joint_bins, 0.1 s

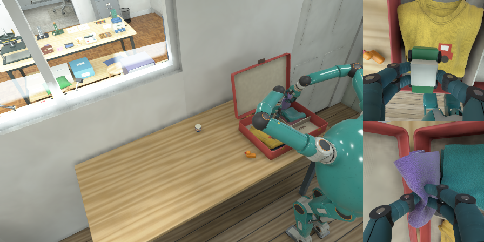R joints 131 63 -96 106 -97 69 74, 589 -130 153, 44 -1 -90, -90 1 -44, 3, tips 0 -11 145, 12 9 145, -12 9 144. L joints 138 74 -93 115 -65 85 -24, 438 168 201, 0 0 -100, -1 -100 0, 35, tips 0 26 145, 12 -25 146, -12 -25 146. Torso joints 395. Base. Camera -363 1180 1334, 67 -31 -67, -49 -87 -9

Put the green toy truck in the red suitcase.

127 129 127 133 125 128 133 0 128 128 128 128 128 128 128 128 128 128 128 128 128 128 128 128 40 128 128 128 128 128 128 128 128 128 128 128 128 128
